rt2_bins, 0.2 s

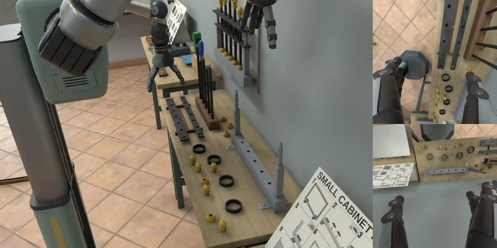R 555 -82 1343, 0 0 -100, 0 100 0, 126, tips 0 -76 145, 23 94 136, 0 74 147, -23 94 136. L 333 444 1031, 0 0 -100, 100 1 0, 126, tips 0 76 145, 23 -74 147, 0 -74 147, -23 -74 147. Base. Camera 178 -1009 1618, 14 87 -48, 98 -20 -8

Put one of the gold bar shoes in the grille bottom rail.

0 127 129 128 128 128 128 0 128 128 128 128 129 128 128 128 128 128 129 128 127 128 128 128 128 128 0 128 128 128 128 128 128 128 128 128 128 128 128 128 128 128
